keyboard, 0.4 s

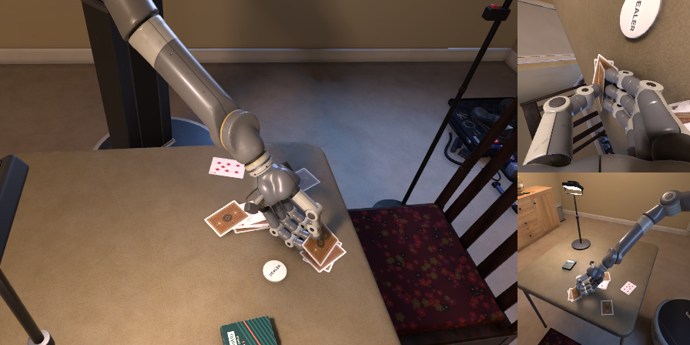R 178 734 556, 64 64 -42, -54 77 35, 6, tips 0 -17 175, 30 9 177, 0 12 178, -30 8 178. Camera 1479, 7 71 70, 100 -9 0

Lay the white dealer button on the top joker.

> r1 z9 thumb 0 0 1 index 0 3 1 middle 0 1 0 ring 0 4 0
